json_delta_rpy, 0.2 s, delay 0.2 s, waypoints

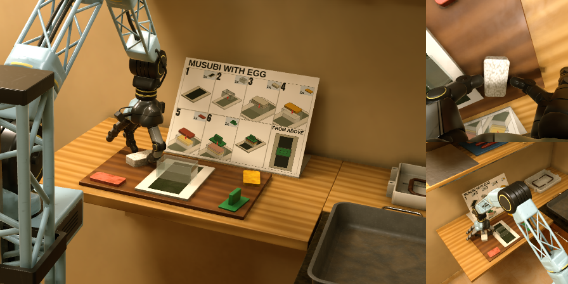R 786 -74 33, 3 3 -100, 62 78 4, 53, tips 0 -39 163, 30 124 157, 0 37 165, -30 125 156. Base. Camera -1051 -559 812, 92 14 -36, 18 -98 7

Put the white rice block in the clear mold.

{"arm": {"position": {"x": -0.2, "y": 0.1, "z": 0.4}, "rotation": {"roll": 0.1, "pitch": 0.4, "yaw": -0.7}, "grip": 0.29, "thumb": {"thumb_x": 0.0, "thumb_y": 3.9, "thumb_z": -5.2}, "index": {"index_x": 0.0, "index_y": 0.4, "index_z": -0.4}, "middle": {"middle_x": 0.0, "middle_y": -4.5, "middle_z": -5.0}, "ring": {"ring_x": 0.0, "ring_y": -0.1, "ring_z": 0.0}}}
